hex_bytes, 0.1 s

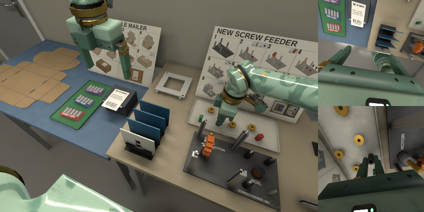R 235 487 343, 0 100 0, -38 1 -92, 19. L -138 250 344, 0 100 0, 92 0 -39, 110. Base. Camera 1384, 0 76 65, 100 0 0

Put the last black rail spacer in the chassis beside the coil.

8158126D080280081AFFF800800800800800800000800800800
